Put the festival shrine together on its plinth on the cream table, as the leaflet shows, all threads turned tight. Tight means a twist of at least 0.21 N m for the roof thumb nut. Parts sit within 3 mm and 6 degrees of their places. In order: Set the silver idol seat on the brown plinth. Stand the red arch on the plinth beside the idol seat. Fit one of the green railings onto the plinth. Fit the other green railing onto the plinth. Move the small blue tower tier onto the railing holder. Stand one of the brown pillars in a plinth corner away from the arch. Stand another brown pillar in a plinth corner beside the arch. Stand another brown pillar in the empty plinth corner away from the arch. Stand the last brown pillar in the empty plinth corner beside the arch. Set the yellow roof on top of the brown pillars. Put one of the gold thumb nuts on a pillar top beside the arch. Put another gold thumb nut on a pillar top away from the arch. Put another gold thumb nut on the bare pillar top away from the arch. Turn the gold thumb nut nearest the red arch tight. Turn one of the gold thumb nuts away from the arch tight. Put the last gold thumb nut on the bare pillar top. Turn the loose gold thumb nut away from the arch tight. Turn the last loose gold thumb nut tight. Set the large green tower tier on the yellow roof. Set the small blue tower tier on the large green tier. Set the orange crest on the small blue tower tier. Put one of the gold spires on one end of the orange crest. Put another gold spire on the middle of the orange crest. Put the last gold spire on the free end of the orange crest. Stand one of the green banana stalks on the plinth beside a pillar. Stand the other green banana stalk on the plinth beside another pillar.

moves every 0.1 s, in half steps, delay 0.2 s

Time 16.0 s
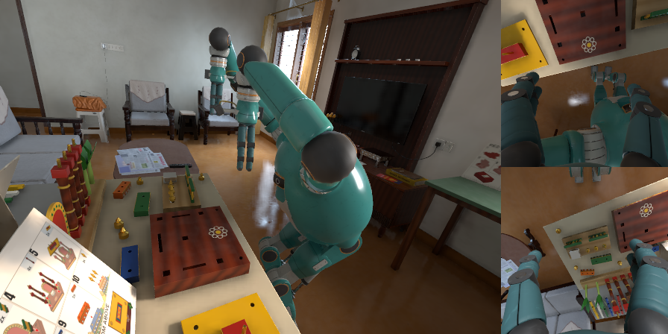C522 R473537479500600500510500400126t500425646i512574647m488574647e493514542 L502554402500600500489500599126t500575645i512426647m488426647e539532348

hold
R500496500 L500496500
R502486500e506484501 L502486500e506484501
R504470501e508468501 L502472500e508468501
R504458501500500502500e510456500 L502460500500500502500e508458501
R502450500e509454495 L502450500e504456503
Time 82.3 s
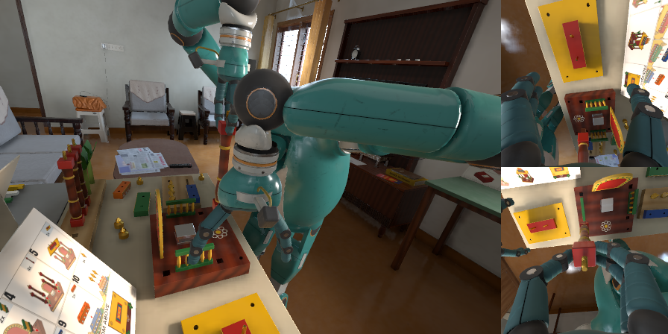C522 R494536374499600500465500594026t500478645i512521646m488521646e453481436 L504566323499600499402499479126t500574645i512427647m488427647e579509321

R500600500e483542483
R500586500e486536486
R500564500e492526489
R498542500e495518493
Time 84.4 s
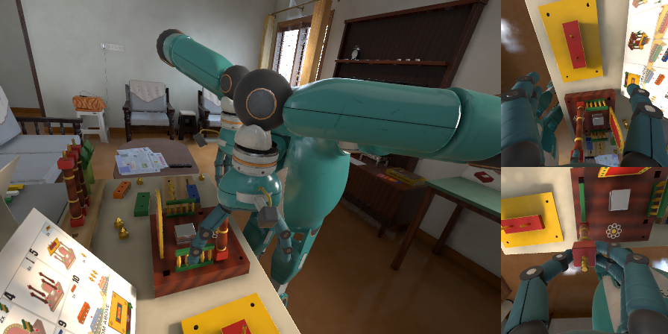C522 R494567375499600500463500593026t500478645i512521646m488521646e448493431 L504566323499600499402499479126t500574645i512427647m488427647e579509321

R500520500
R500512500
hold
hold
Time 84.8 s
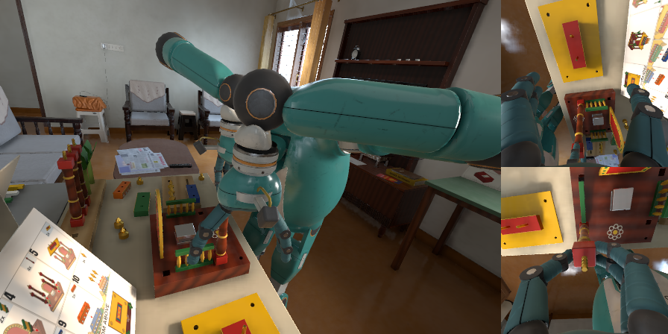C522 R494571375499600500463500593026t500478645i512521646m488521646e447495430 L504566323499600499402499479126t500574645i512427647m488427647e579509321

Rt500517494i500486496m500487496
Rt500506498i500495499m500495499
R500502500t500499500i500501500m500501500
R500498500t500498500i500502500m500502500
R500476500t500497500i500503500m500503500
R498450502500502500500t500496500i500504500m500504500
R493428503500508500500t500487500i500512500m500512500
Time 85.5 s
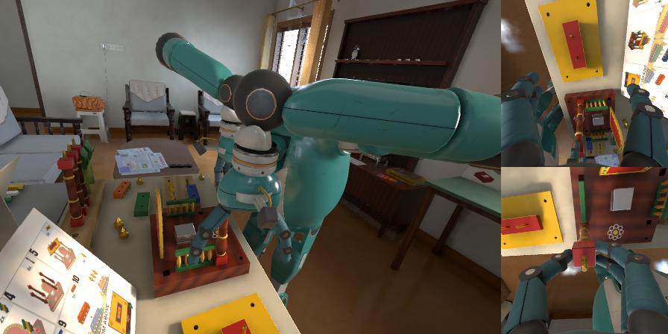C522 R495570375500600500463500593031t500476645i512523647m488523646e448494431 L504566323499600499402499479126t500574645i512427647m488427647e579509321

R483420505500514500500t500486500i500514500m500514500
R451434514500526500500e485464544
R417452523500536500500e466474559
R398476528500538500500i500503500e455490564
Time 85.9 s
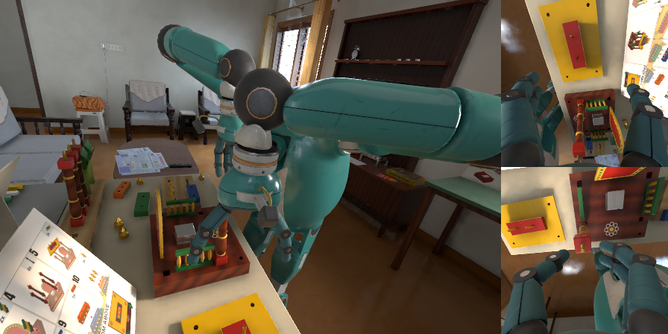C522 R489553376499600499474500596057t500462645i512536647m488536646e446487437 L504566323499600499402499479126t500574645i512427647m488427647e579509321

R394492529500538498500e455500562
R392496529500540500500
R392496529500540500500 L500498500
R394500529502538500500
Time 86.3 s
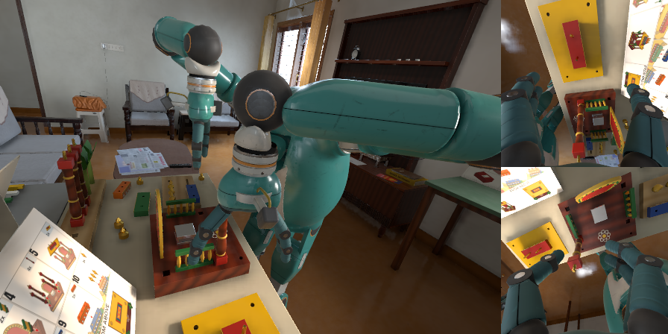C522 R467550383500600499503501600061t500461645i512539647m488538646e437485451 L504566323499600499402499479126t500574645i512427647m488427647e579508321

R392498529502538500500
R392498529500540500500
R392498529500540502500
R394498529500540502500
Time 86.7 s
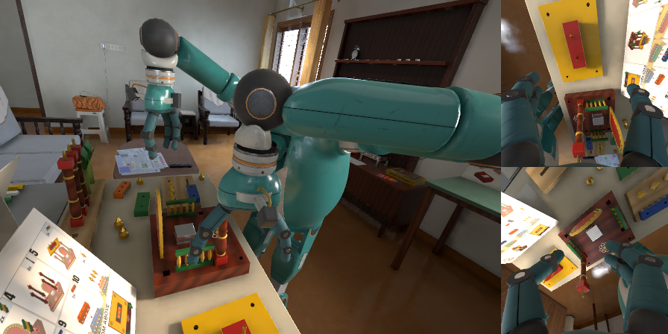C522 R443550389501600500532500595061t500460645i512539647m488538646e430488462 L504566323499600499402499479126t500574645i512427647m488427647e579508321

R394500529500538500500
R392498529500538500500e490506527
R392498529500538502500
R394498529500540502500
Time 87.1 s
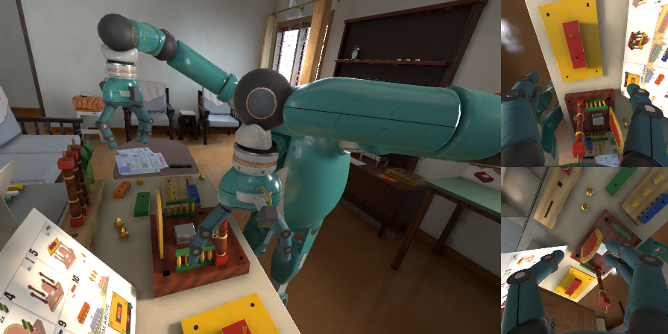C522 R420549395501600500558500582061t500460645i512539647m488538646e427490470 L504566323499600499402499479126t500574645i512427647m488427647e579509321

R394496529500540500500
R394502529500538500500
R396508528500538502500
R407526525500538502500
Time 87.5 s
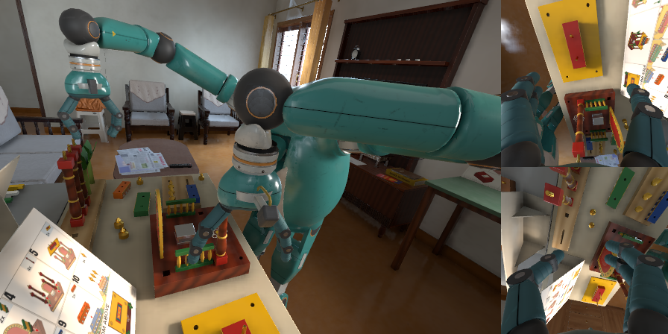C522 R400549401501600500577500564061t500460645i512539647m488538646e425494471 L504566323499600499402499479126t500574645i512427647m488427647e579509321

R422544520500536500500
R453550513502524500500
R481544505502512502500
R498526500
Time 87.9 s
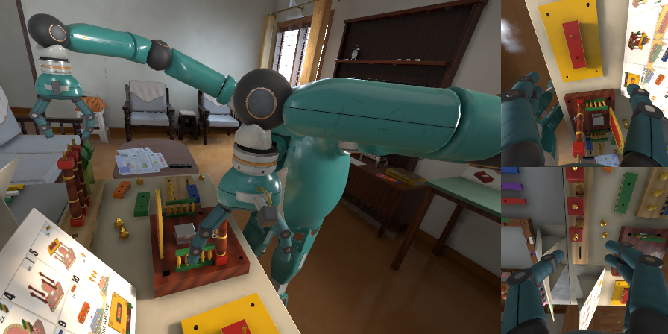C522 R381556406501600500591499541061t500460645i512539647m488538646e423500467 L504566323499600499402499479126t500574645i512427647m488427647e579509321

R500510500
hold
hold
hold
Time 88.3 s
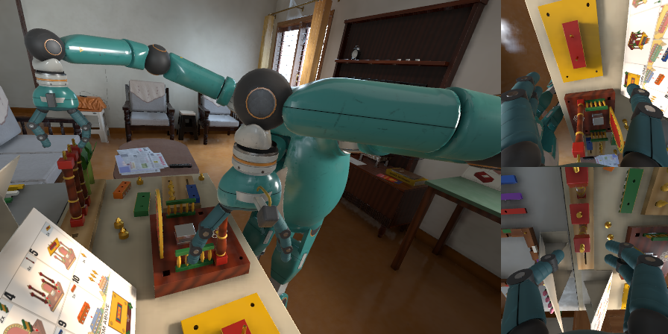C522 R380560406500600500592500539061t500460645i512539647m488538646e422502468 L504566323499600499402499479126t500574645i512427647m488427647e579509321

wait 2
R499518494500502500500t500505500i500495500m500495500
R498536489500504500500
R497546491i500495500
R497542495t500505500i500495500m500495500
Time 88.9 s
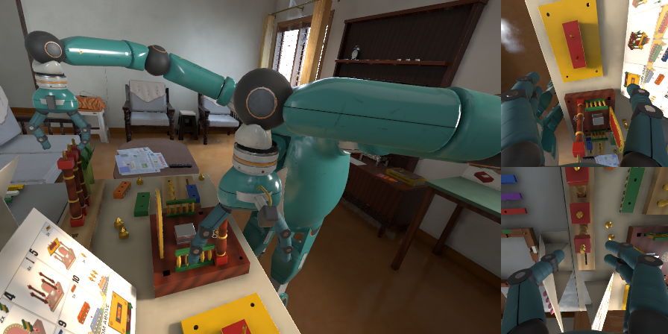C522 R380564405500600500593500537055t500464645i512536647m488536646e422504467 L504566323499600499402499479126t500574645i512427647m488427647e579509321

R498538498t500505500i500495500m500495500
R500532500i500495500
R500520500t500504500i500495500m500495500
Rt500504500i500495500m500495500
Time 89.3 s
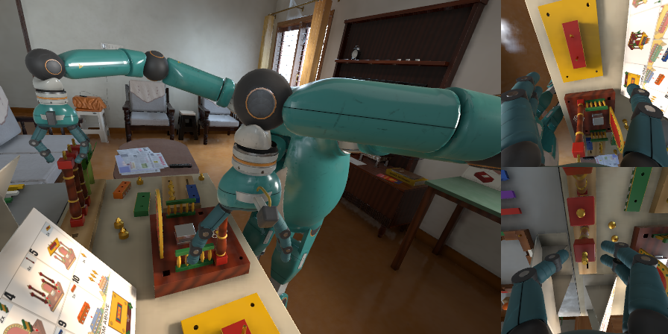C522 R379573405500600500593500537044t500469645i512530647m488530646e421507466 L504566323499600499402499479126t500574645i512427647m488427647e579509321

R500500500t500504500i500495500m500495500
Rt500504500i500495500m500495500
Rt500504500i500495500m500496500
Rt500504500i500495500m500496500
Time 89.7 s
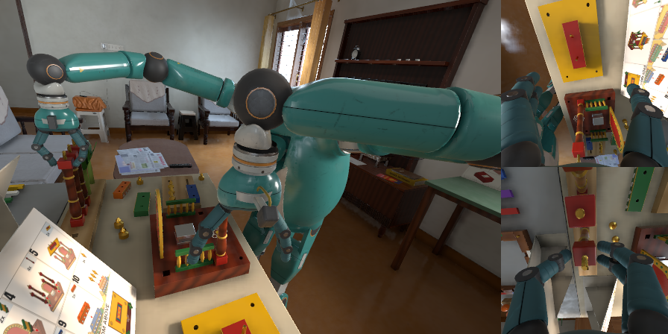C522 R379573405500600500593500537035t500473645i512525647m488525646e421508466 L504566323499600499402499479126t500574645i512427647m488427647e579509321

Rt500504500i500495500m500496500
Rt500499500i500499500m500496500
Rt500504499i500496499m500497499
Rt500514495i500490496m500491497
Rt500523491i500484494m500486495
Rt500524490i500482493m500484494
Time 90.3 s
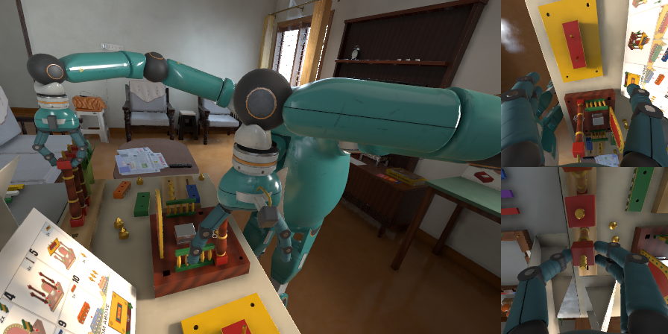C522 R379573405500600500593500537027t500476645i512521646m488521646e421508466 L504566323499600499402499479126t500574645i512427647m488427647e579509321

Rm500483494
Rt500522491
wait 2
R500478500
R503456496500498500500e509476495
R512434486500486500500
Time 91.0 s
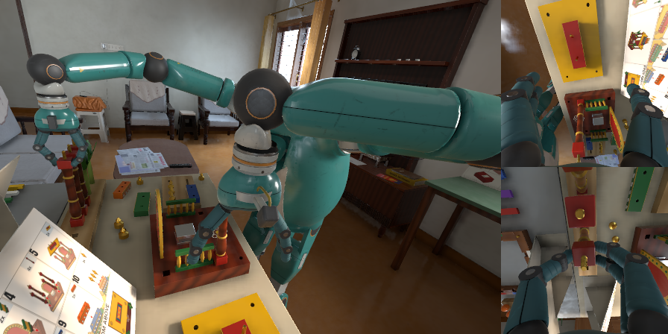C522 R379570405500600500593500537026t500477645i512520646m488521646e421507466 L504566323499600499402499479126t500574645i512427647m488427647e579509321

R527428470500470500500
R546444445500460500500
R561466425500454500500
R568482416500452500500
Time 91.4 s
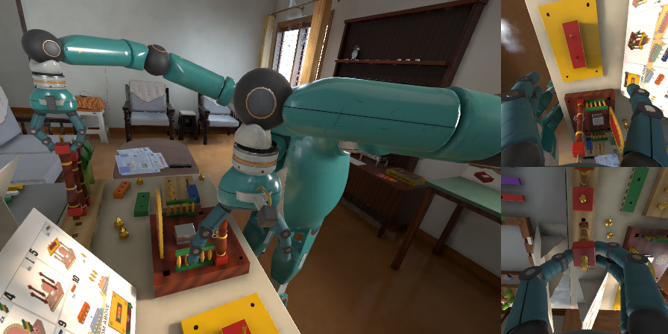C522 R387558396500600500582500557026t500478645i512520646m488521646e424501462 L504566323499600499402499479126t500574645i512427647m488427647e579509321

R573488415500452500500
R578492421500452500500
R583490424500450500500
R586490433500452500500
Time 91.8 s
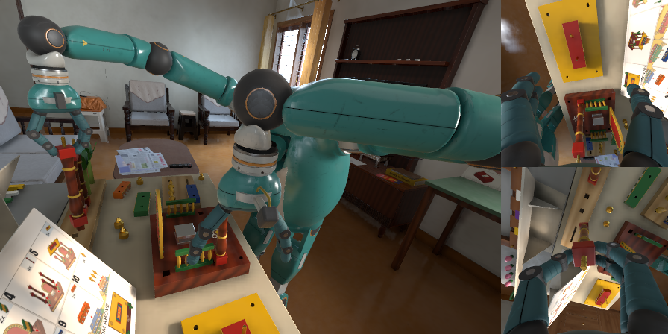C522 R401556380500600500560500580026t500478645i512520646m488521646e430501449 L504566323499600499402499479126t500574645i512427647m488427647e579509321

R595492441500452500500
R599492453500452500500e527484472
R604492460500452500500e526482478
R606492471500452498500e523482482
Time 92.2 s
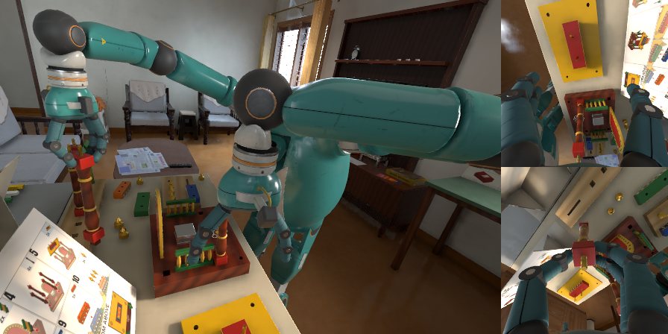C522 R421554367500600500527500596026t500478645i512520646m488521646e436499440 L504566323499600499402499479126t500574645i512427647m488427647e579509321

R607494477500452498500
R608494481498452500500
R606502485498452500500
R593524487500454498500
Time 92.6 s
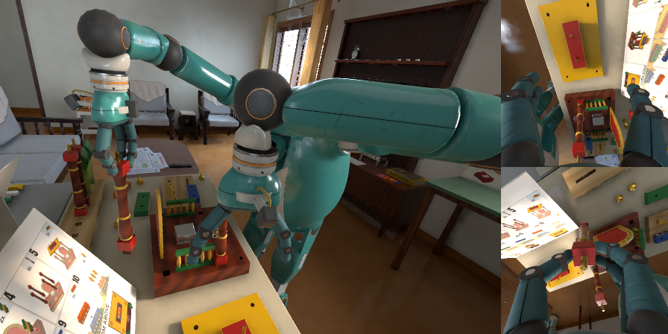C522 R447552361499600500487500599026t500478645i512520646m488521646e441495437 L504566323499600499402499479126t500574645i512427647m488427647e579509321

R571544489500460498500
R537548494500476500500
R512538498500490500500
R502520500
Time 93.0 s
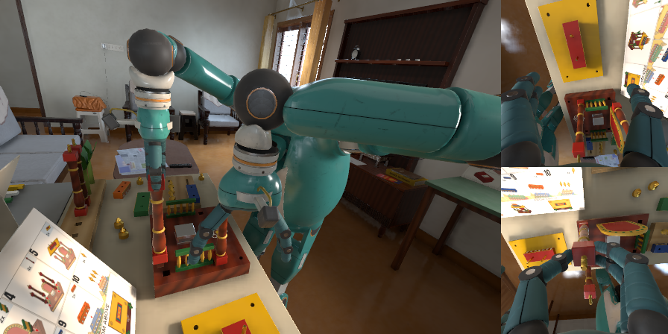C522 R459561360500600500463500593026t500478645i512520646m488521646e443498433 L504566323499600499402499479126t500574645i512427647m488427647e579509321

R500508500
R500502500500500500500
hold
hold
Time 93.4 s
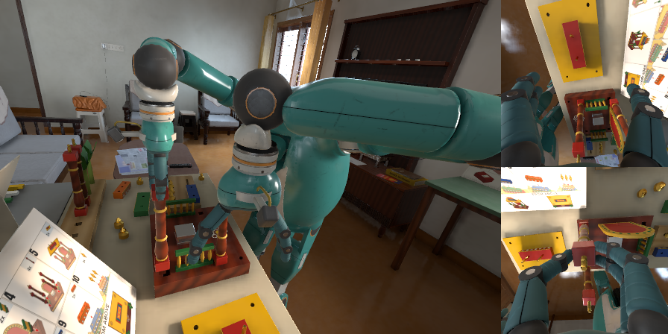C522 R460563360500600500463500593026t500478645i512520646m488521646e443499432 L504566323499600499402499479126t500574645i512427647m488427647e579509321

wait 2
R505500507500502500500
R510502512500504500500
R508506511
R505510505
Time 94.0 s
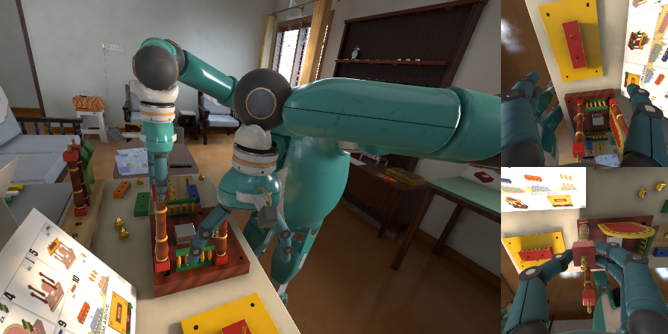C522 R460563361500600500463500593026t500478645i512520646m488521646e442499433 L504566323499600499402499479126t500574645i512427647m488427647e579509321

R502512502
R502512500
R500514500
R500518500
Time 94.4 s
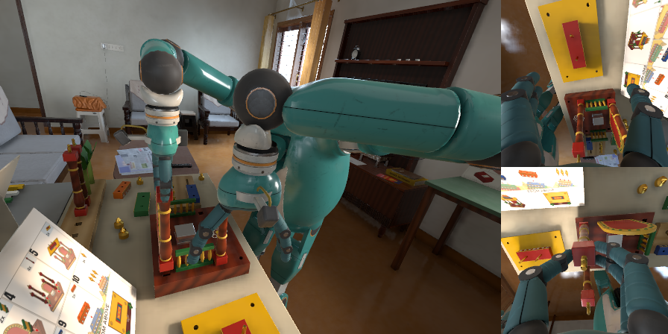C522 R461565362500600500464500593026t500478645i512520646m488521646e442500433 L504566323499600499402499479126t500574645i512427647m488427647e579509321

R500522500
R502522500
R500514500
R500504500
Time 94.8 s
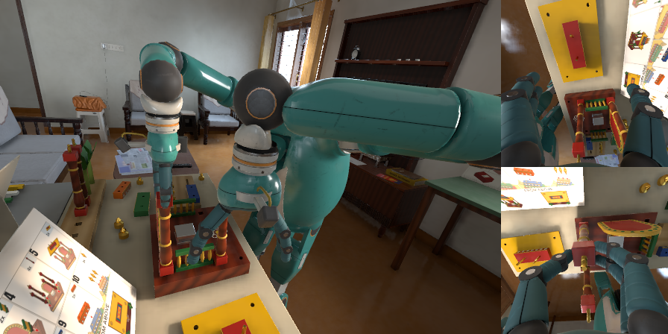C522 R461570362500600500464500593026t500478645i512520646m488521646e441502433 L504566323499600499402499479126t500574645i512427647m488427647e579509321

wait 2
Rt500517494i500486496m500487496
R500502500t500506499i500495499m500495499
Rt500499500i500501500m500501500
R500496500t500498500i500502500m500502500
R500476500t500497500i500503500m500503500
R500452502500502500500t500496500i500504500m500504500
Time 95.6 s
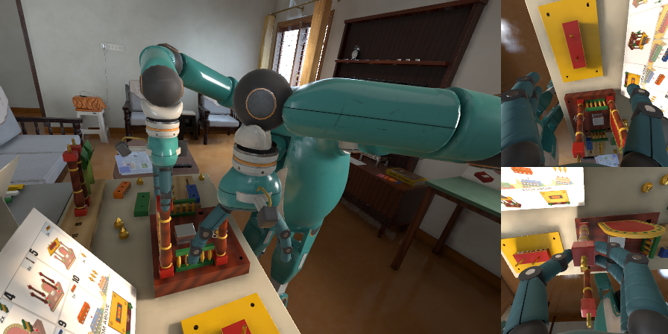C522 R461570362500600500464500593030t500475645i512522647m488523646e441502433 L504566323499600499402499479126t500574645i512427647m488427647e579509321

R495428503500508498500t500488500i500513500m500512500
R486422510501516496500t500487500i500515500m500514500
R457432527501526492500m500512500
R430452545504536490500e469478554
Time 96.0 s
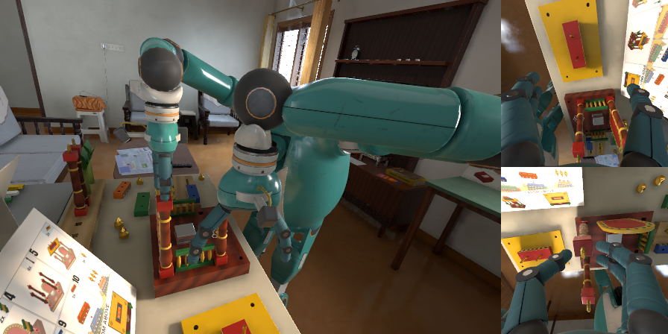C522 R460557363501600500470500595049t500466645i512532647m488532647e442496435 L504566323499600499402499479126t500574645i512427647m488427647e579509321

R412476557502542488500e459488564
R407490560502544488500t500499500
R407496562500544488500
R407502562500544488500
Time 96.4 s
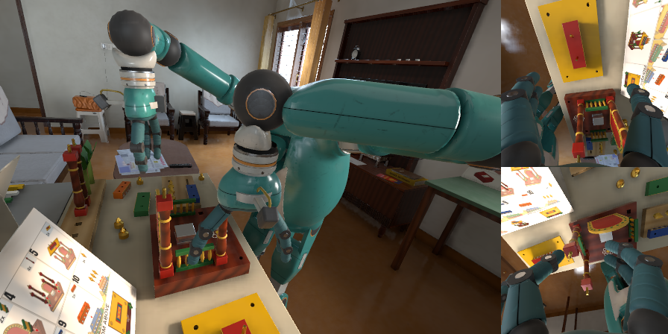C522 R443550374509600499499501600060t500461645i512538647m488538646e434493448 L504565323499600499402499479126t500574645i512427647m488427647e579508321

R409500560498542488500
R407498562498542488500
R407498562498544489500
R409498562496544489500
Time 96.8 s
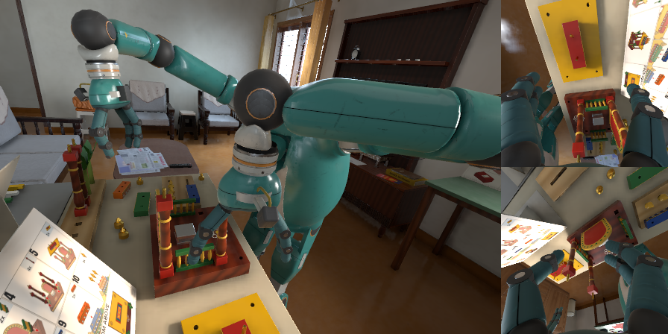C522 R426550385517598495527501596061t500461645i512538647m488538646e426496464 L504566323499600499402499479126t500574645i512427647m488427647e579509321

R409500562496542489500
R409500560493542491500e489506555
R409500560493544493500
R409498562493544493500
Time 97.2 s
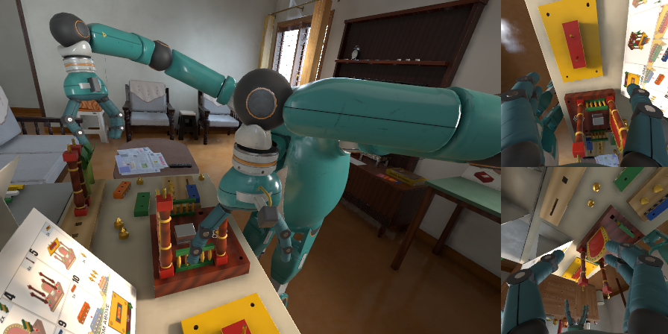C522 R406549398522596485557500582061t500461645i512538647m488538646e422499477 L504566323499600499402499479126t500574645i512427647m488427647e579509321

R409502562491542492500
R411508560491542492500
R420526554491542494500
R434546546491538494500
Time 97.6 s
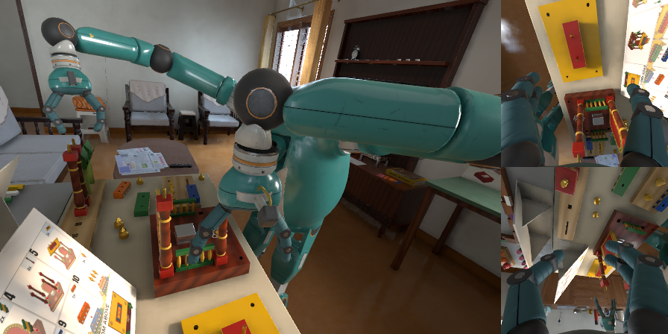C522 R383550413520593471582500557061t500461645i512538647m488538646e420502486 L504566323499600499402499479126t500574645i512427647m488427647e579509321

R461550528494526497500
R486542510498512500500
R498526500
R500510498500502500500
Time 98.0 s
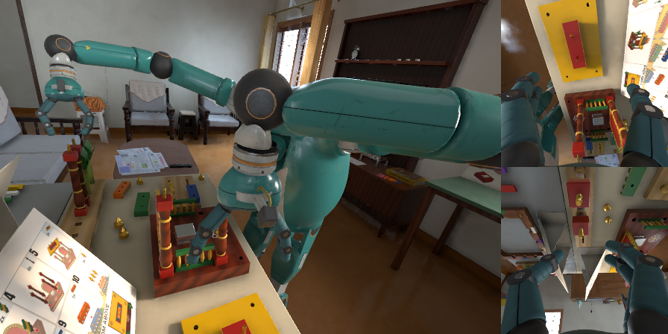C522 R374558419516591463592499540061t500461645i512538647m488538646e419507492 L504566323499600499402499479126t500574645i512427647m488427647e579509321

hold
hold
hold
hold
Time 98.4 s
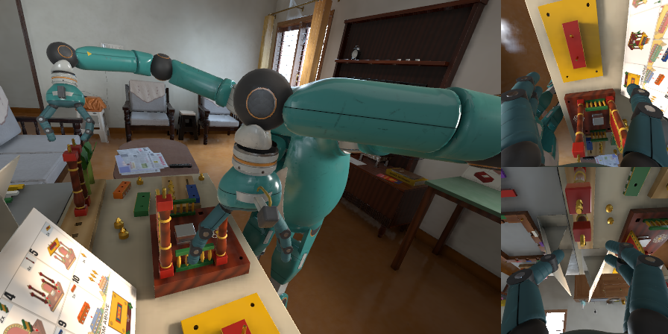C522 R374560419516591463592499538061t500461645i512538647m488538646e419507492 L504566323499600499402499479126t500574645i512427647m488427647e579509321

hold
R498520498t500505500i500495500m500495500
R496540497
R496548497i500495500m500495500
R498542498498500500500t500505500i500495500m500495500
R500540498t500505500i500495500m500495500
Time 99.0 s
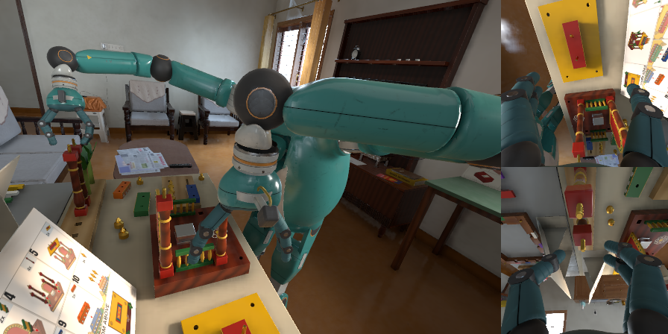C522 R374566419516591463592499538054t500464645i512535647m488535646e418510492 L504566323499600499402499479126t500574645i512427647m488427647e579509321

R500536500i500495500m500495500
R500520500t500504500i500495500m500495500
R500508500t500504500i500495500m500495500
Rt500504500i500495500m500495500
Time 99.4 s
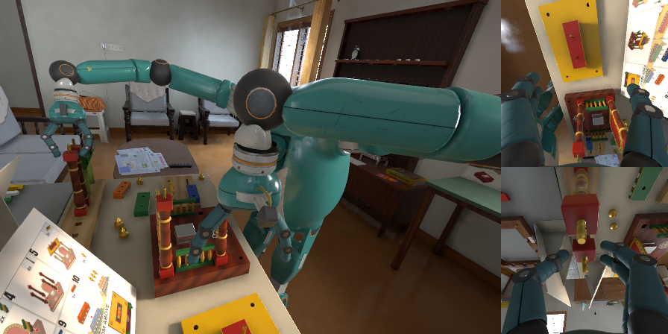C522 R373574419516591462592499538044t500469645i512530647m488530647e417513492 L504566323499600499402499479126t500574645i512427647m488427647e579509321

Rt500504500i500495500m500495500
Rt500504500i500495500m500495500
Rt500504500i500495500m500495500
Rt500504500i500495500m500495500
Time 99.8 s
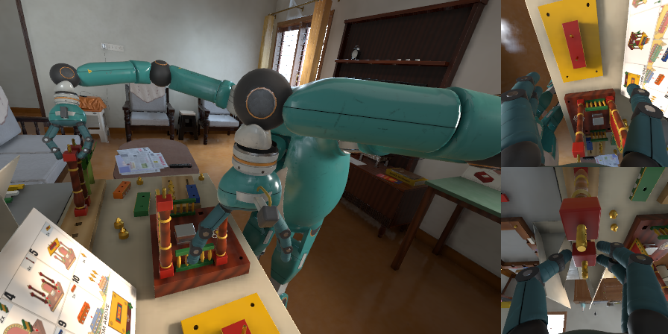C522 R373574419516591462592499538032t500474645i512523647m488523647e417513492 L504566323499600499402499479126t500574645i512427647m488427647e579509321

Rt500501500i500499500m500499500
Rt500509497i500494498m500494498
Rt500518493i500487495m500487495
Rt500524490i500482493m500482493
Rt500522491
Rt500522491i500482494
hold
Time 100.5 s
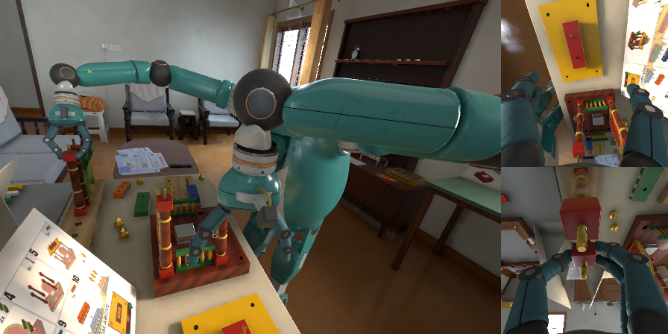C522 R373574418516591462592499538026t500477645i512521646m488521646e417513492 L504566323499600499402499479126t500574645i512427647m488427647e579509321

hold
R500480500e504484499
R502458500500498500500
R514434502500488502500
R530428503500476500500
R556432505500466500500
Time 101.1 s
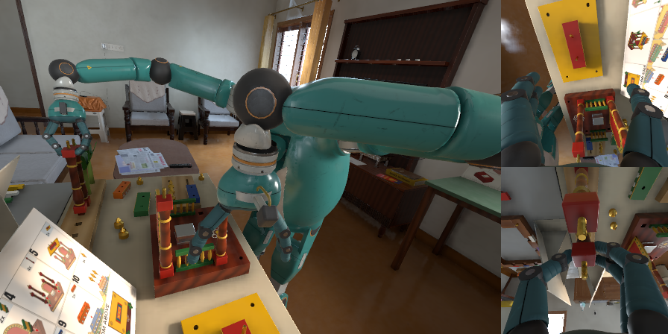C522 R374568419517591462592500540026t500477645i512521646m488521646e418509492 L504566323499600499402499479126t500574645i512427647m488427647e579509321

R582448507500462500500
R598464510500460500500
R602472511500458500500
R602478511500458498500
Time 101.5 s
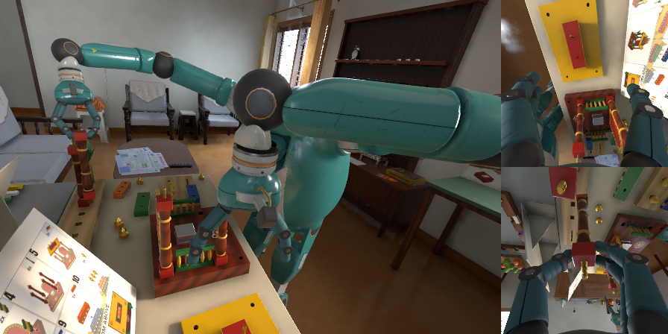C522 R388556420525591467579501561026t500477645i512521646m488521646e421504498 L504566323499600499402499479126t500574645i512427647m488427647e579509321

R602478509500458498500
R604478509500458498500
R602476509500458500500e509482510
R602478511500458500500e509478506
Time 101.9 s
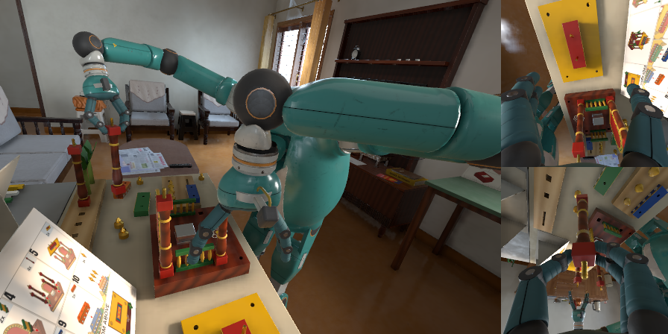C522 R413550422534591478553501585026t500477645i512520646m488521646e423501504 L504566323499600499402499479126t500574645i512427647m488427647e579509321

R604476509500458498500
R604478509502458498500
R602476509500460500500
R602478509500460498500
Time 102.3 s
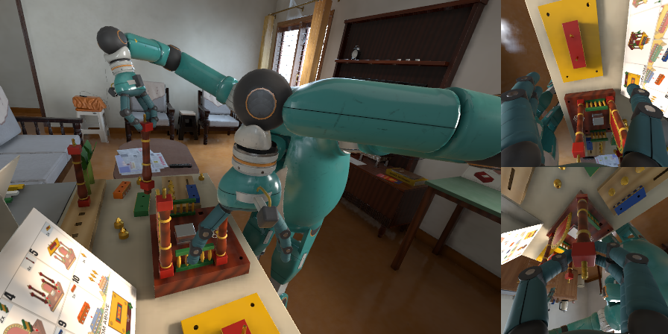C522 R433546425539591488528500596026t500477645i512521646m488521646e424497504 L504566323499600499402499479126t500574645i512427647m488427647e579509321

R602480509500458498500
R602488507500458498500
R600502508500458498500
R584536506500458500500e495496457
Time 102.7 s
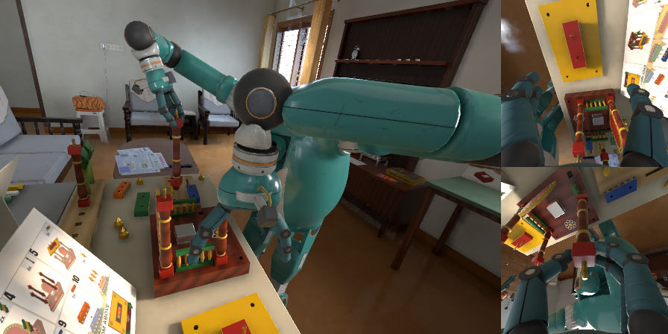C522 R455541427541591501497500600026t500477645i512521646m488521646e424495499 L504566323499600499402499479126t500574645i512427647m488427647e579509321

R562568504500462500500e491508454
R534582502500470498500e486524463
R512584500500480498500e484532473
R500562500e490524486
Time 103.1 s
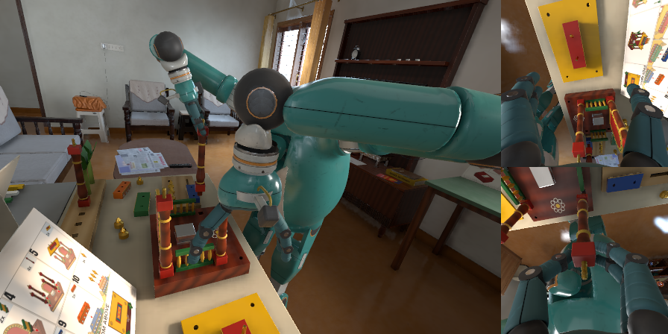C522 R472551428538591513468500595026t500477645i512521646m488521646e422496490 L504566323499600499402499479126t500574645i512427647m488427647e579509321

R500542500e493518495
R500520500e498506498
hold
hold
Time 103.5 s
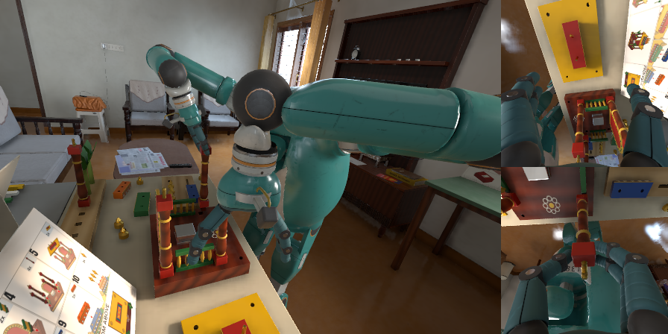C522 R472563428538591515463500593026t500477645i512521646m488521646e421500488 L504566323499600499402499479126t500574645i512427647m488427647e579509321

hold
R500500500
hold
hold
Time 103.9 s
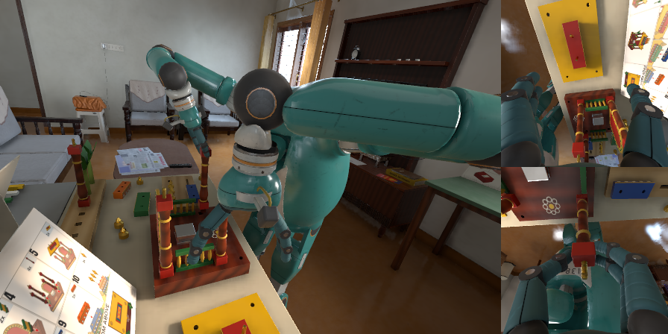C522 R472564428538591515463500593026t500477645i512521646m488521646e421500488 L504566323499600499402499479126t500574645i512427647m488427647e579509321

hold
R493502505
R487504508
R489508506
R495510503
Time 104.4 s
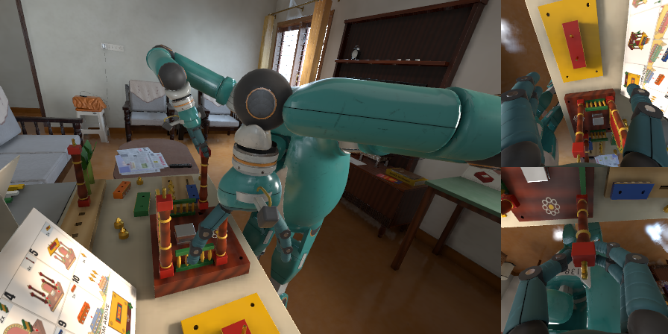C522 R470564429538591515463500593026t500477645i512521646m488521646e421501489 L504566323499600499402499479126t500574645i512427647m488427647e579509321

R500510500
R500512498
R500516500
R500520500
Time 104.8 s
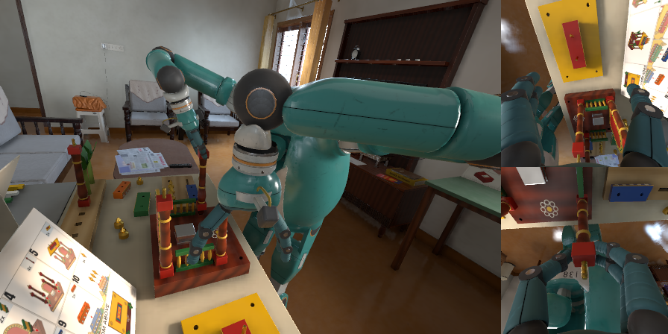C522 R470567430538591515463500593026t500477645i512521646m488521646e420502489 L504566323499600499402499479126t500574645i512427647m488427647e579509321

R500520500
R500520500
R500514500
hold
